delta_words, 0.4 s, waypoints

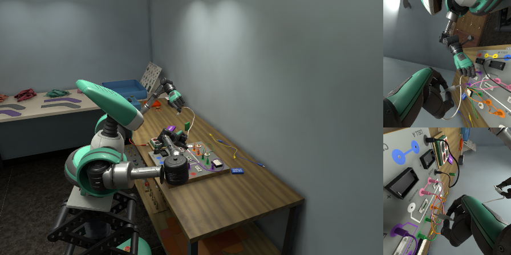R -20 733 1368, 76 62 18, -24 0 97, 0, tips 18 35 106, 19 56 108, 7 45 63, -10 42 56, -22 42 51. L -58 577 1501, 56 80 -21, 2 24 97, 0, tips 20 -35 106, 19 -56 108, 6 -45 63, -11 -43 55, -22 -42 50. Base. Camera 1667, 0 41 91, 100 0 0

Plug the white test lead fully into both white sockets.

R down 43 away 1 ccw 1 tipleft 1t502517490i504482488r500500500l500500500 L left 3 down 55 away 27 tipaway 7 cw 13 tipright 10 close 1t502482490i504516488m500500500r500500500l500500500 B500500500
